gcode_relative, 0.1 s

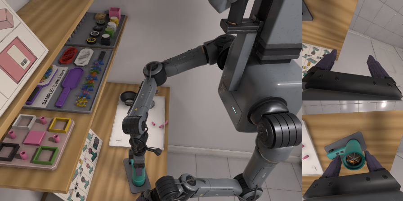R 454 33 139, 0 0 -100, 5 100 0, 72. L 478 301 204, 47 6 -88, -2 100 6, 94. Base. Camera 514 698 1175, -11 -73 -67, -99 12 4

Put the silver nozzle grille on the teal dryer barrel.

T1 G91 G1 X-0.1 Y-0.2 Z8.8
